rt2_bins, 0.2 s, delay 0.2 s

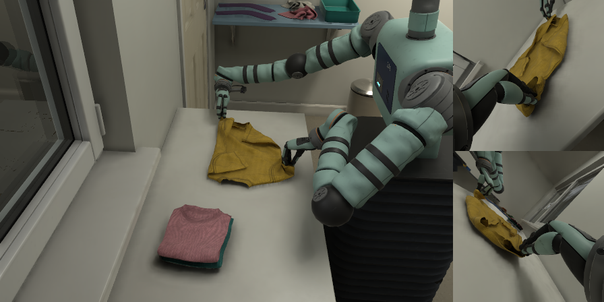R 563 -209 838, -1 67 -74, 5 74 67, 0, tips 11 38 105, 19 39 104, 2 40 106. L 332 44 828, 14 -1 -99, -98 11 -14, 0, tips 12 -34 106, 18 -43 106, 3 -40 105. Base. Camera 451 1002 1542, 7 -81 -58, -100 -9 1

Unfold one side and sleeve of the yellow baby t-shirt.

0 125 127 131 127 124 124 255 128 128 128 128 128 128 128 128 128 128 128 128 128 128 128 255 128 128 128 128 128 128 128 128 128 128 128 128
